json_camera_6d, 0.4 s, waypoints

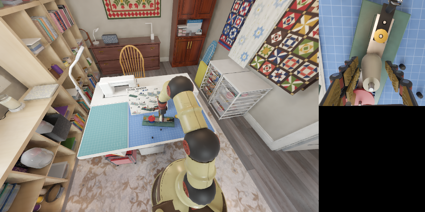R 24 120 1077, 0 64 77, 26 74 -62, 58. Camera 988, 0 -64 -77
{"arm": {"position": [0.024, 0.120, 1.077], "rotation": [0.966, -0.197, 0.169, 0.260, 0.744, -0.616], "gripper": 0.058}}

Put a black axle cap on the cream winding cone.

{"arm": {"position": [0.023, 0.068, 0.999], "rotation": [0.911, -0.314, 0.267, 0.412, 0.703, -0.580], "gripper": 0.058}}
